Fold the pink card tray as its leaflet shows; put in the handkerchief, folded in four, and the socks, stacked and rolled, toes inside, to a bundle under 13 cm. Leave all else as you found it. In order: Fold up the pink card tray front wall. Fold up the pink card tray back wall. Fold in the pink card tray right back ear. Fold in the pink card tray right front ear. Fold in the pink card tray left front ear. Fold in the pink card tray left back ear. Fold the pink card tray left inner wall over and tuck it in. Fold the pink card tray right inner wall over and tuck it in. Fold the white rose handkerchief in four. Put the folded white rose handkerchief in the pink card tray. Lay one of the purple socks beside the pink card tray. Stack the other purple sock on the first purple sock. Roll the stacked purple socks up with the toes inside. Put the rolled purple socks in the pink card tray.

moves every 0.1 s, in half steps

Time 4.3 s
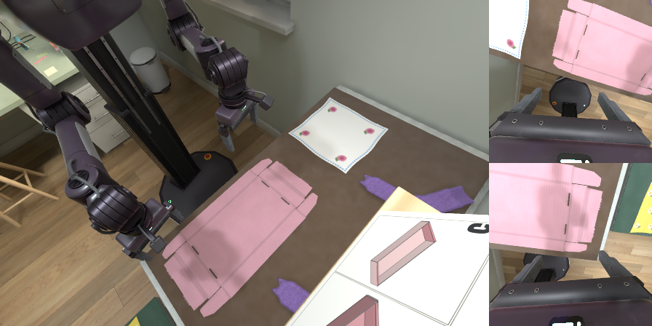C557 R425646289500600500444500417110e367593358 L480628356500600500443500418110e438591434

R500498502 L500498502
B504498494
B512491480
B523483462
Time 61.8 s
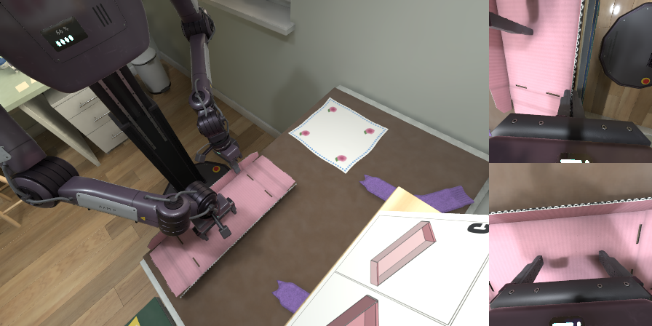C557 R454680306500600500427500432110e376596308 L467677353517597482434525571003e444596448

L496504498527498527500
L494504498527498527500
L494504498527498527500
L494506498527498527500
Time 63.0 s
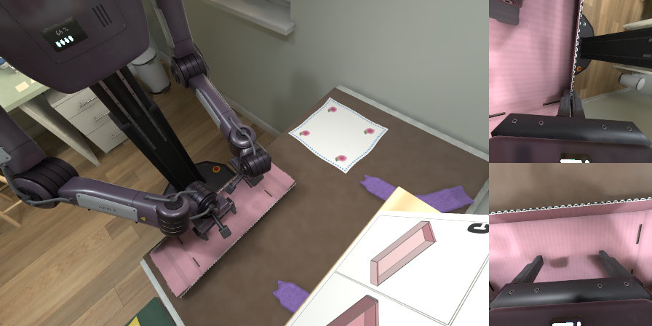C557 R454680306500600500427500432110e376596308 L469677351464585539442447562002e442603402

L490506500527498527500
L490506500527498527500
L490506500523498525500
L490504500514498514500
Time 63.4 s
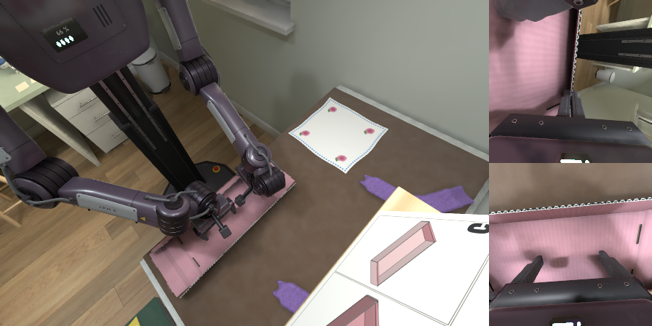C557 R454680306500600500427500431110e376596308 L470678351451570552452428551002e453598388

L488502502
L488502502
hold
hold
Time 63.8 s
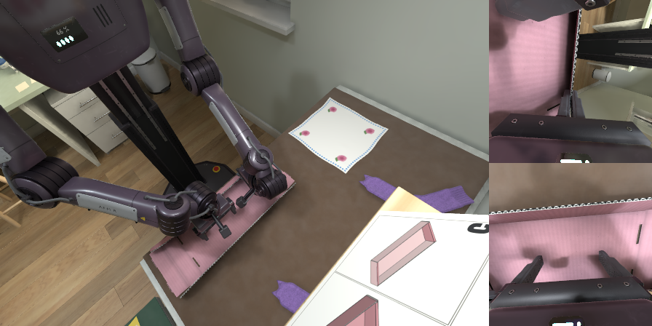C557 R454680306500600500427500431110e376596308 L470678351449567554454426548002e454597387

L488502502492498494500
L488500504481498483500
L488500504477498479500
L488500504479498479500
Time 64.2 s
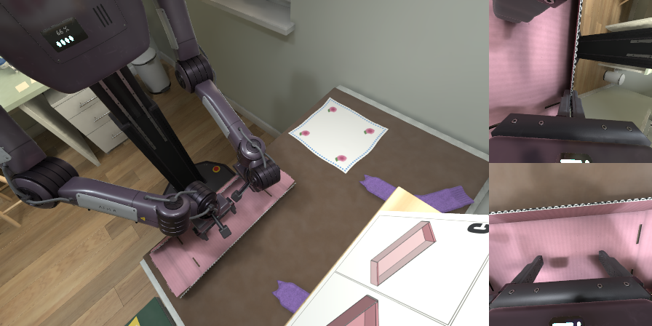C557 R454680306500600500427500431110e376596308 L470677351458579545446438557002e446601396

L490500506479498481500
L490500506479500479510
L490500506479498479500
L490502506479498479528
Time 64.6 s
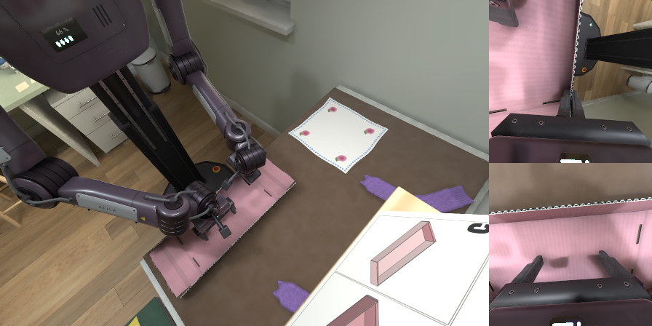C557 R454680306500600500427500431110e376596308 L469677351473592529437460567002e438603410

L492502506479500479500
L492502506479500479540
L498500502477498479500
L498500502477498479517
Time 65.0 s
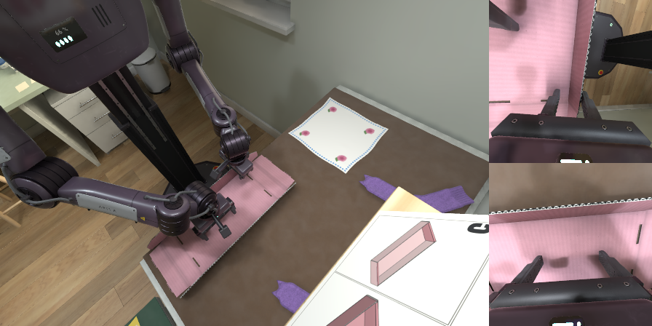C557 R454680306500600500427500431110e376596308 L467677352486598515433480571040e434603424

L498500504477500477500
L500498508479500479500
L519500521
L541502535500500502500
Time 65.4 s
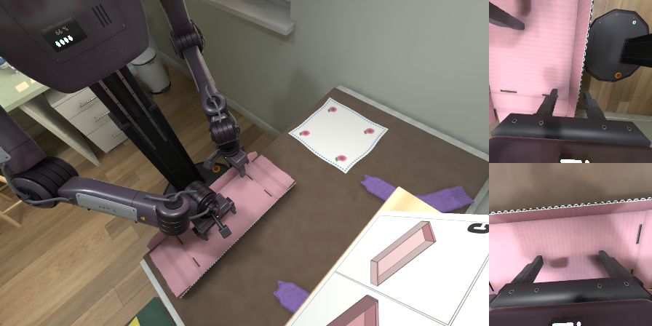C557 R454680306500600500427500431110e376596308 L469677355502600498431502572050e436600437

L549502542
L547502546
L543500541e478498495
L541500527e486502488
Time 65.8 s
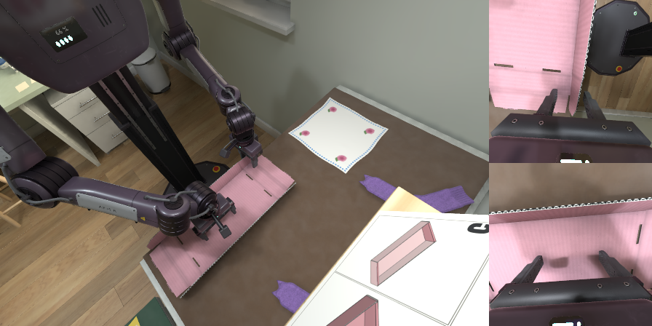C557 R454680306500600500427500431110e376596308 L479677364500600499431500572050e430600436

L540500501e507508476
L539500477e523512467
L533500461e531514463
L526498453
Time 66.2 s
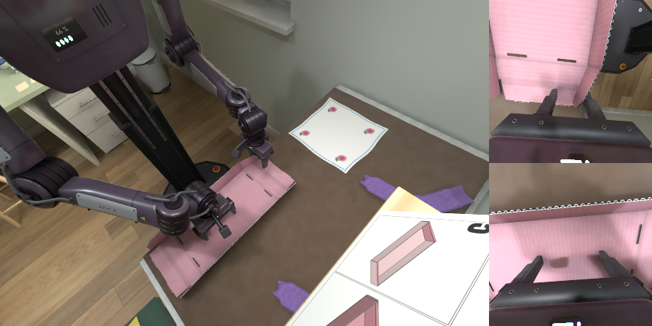C557 R454680306500600500427500431110e376596308 L488677360500600499431500572051e433602429

L514500448
L504502446
L492502446
L482500447
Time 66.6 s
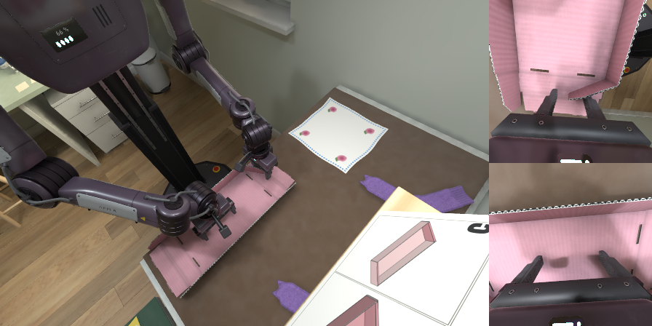C557 R454680306500600500427500431110e376596308 L490677350500600500431500572050e440604422

L472500453
L465500459
L459500469
L455498478
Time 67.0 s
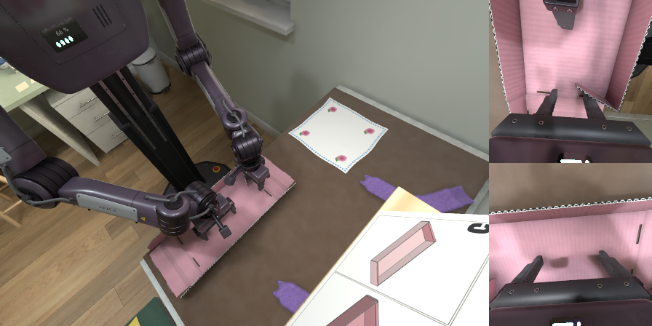C557 R454680306500600500427500431110e376596308 L483677340500600500431500572050e442604419

L456500487
L460500495
L468500501
L476500503
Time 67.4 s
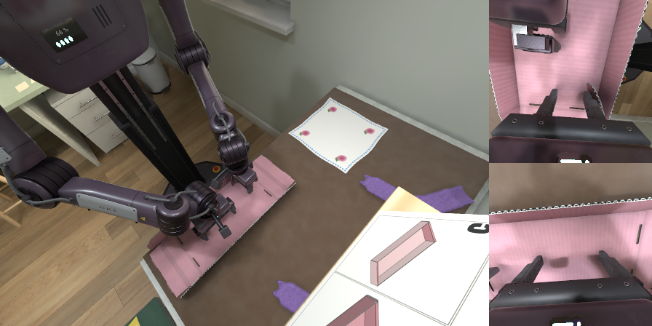C557 R454680306500600500427500431110e376596308 L473677338500600500431500572050e441604421

L488500502
hold
L498500502
hold
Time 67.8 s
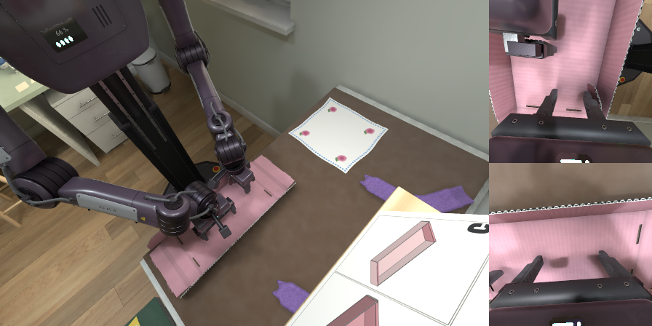C557 R454680306500600500427500431110e376596308 L471677338500600500431500572050e441604422

hold
L520496499
L540490499
L550480506
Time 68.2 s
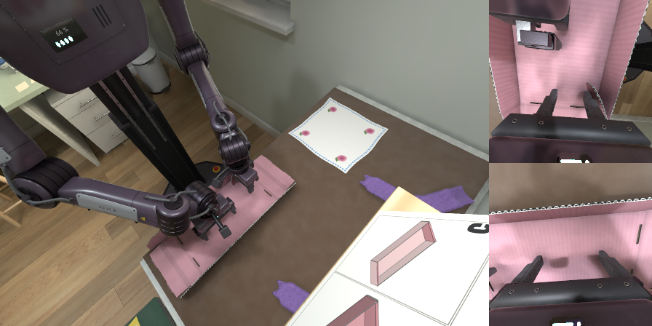C557 R454680306500600500427500431110e376596308 L476676338500600499431500572050e441604420

L552470514500500500480
L545460522
L537458527502500500465
L534468515
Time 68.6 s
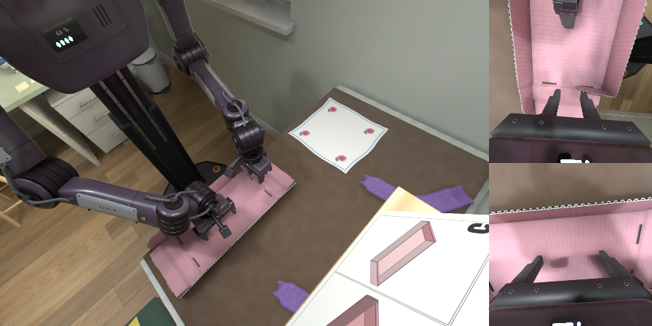C557 R454680306500600500427500431110e376596308 L485669342500600500431500572038e440604420

L534478497500500500469
L541484485
L545486483
L551488478
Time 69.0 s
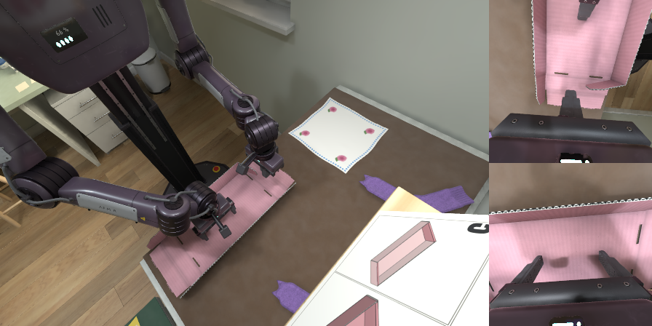C557 R454680306500600500427500431110e376596308 L495664340500600500431500572000e443604414

L555494474
L557500472
L557508470
L553518470
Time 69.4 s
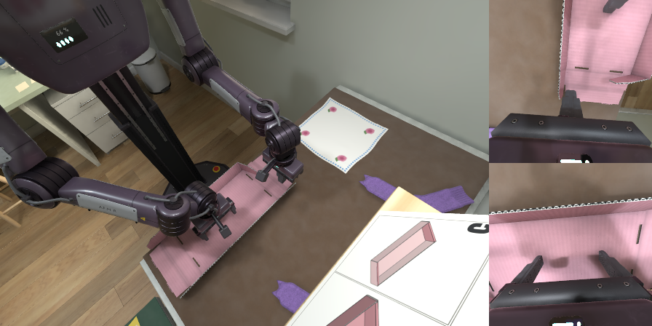C557 R454680306500600500427500431110e376596308 L508664334500600500431500572000e452603404

L545528473
L535536481
L522540487
L510540492
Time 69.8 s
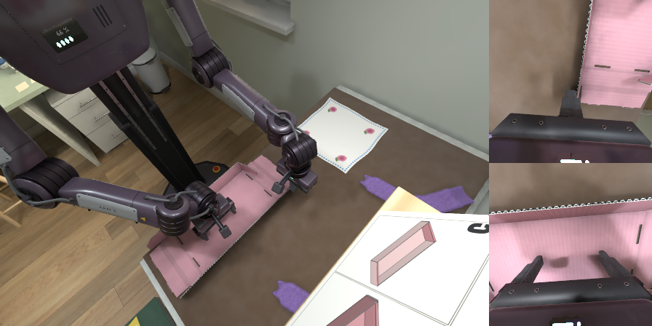C557 R454680306500600500427500431110e376596308 L516672329500600500431500572000e460600398

L504534496
L502520498
L500506500
hold
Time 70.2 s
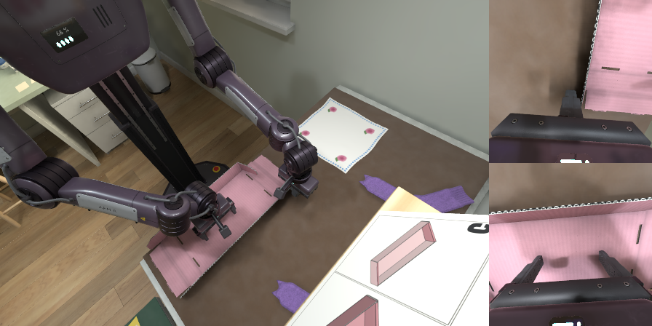C557 R454680306500600500427500431110e376596308 L517677328500600500431500572000e462599397

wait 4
L498498500
hold
L498500500
hold
hold
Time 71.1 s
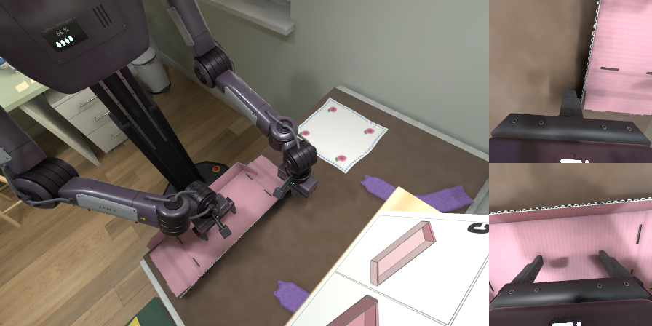C557 R454680306500600500427500431110e376596308 L516677329500600500431500572000e461599397

L496498510500502500500
L491498522
L483500529
L475500533
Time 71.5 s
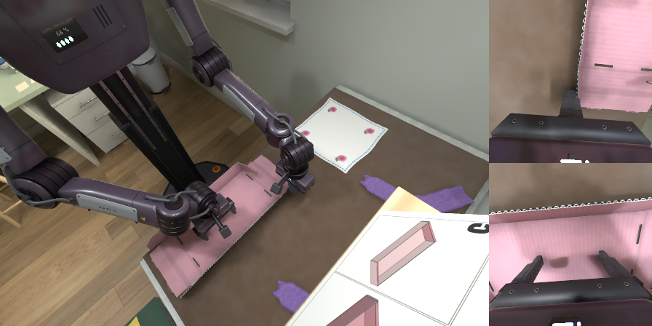C557 R454680306500600500427500431110e376596308 L514677333500600500431500573000e459601401

L465500533
L455502529
L447502518
L446500508
